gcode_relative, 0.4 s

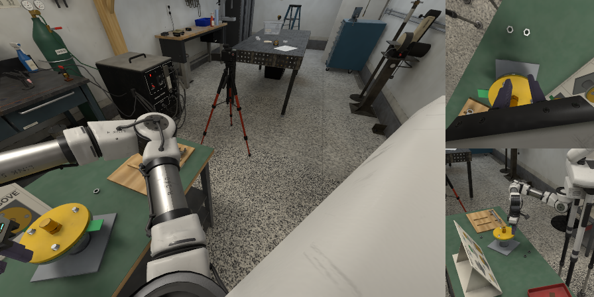R 570 252 164, 0 0 -100, 14 99 0, 34. Base. Camera 237 -49 574, 59 -43 -68, -59 -81 0

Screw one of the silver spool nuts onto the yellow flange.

G91 G1 X-48.5 Y32.6 Z-59.8 A0.1 B0.4 C36.4 S33.5
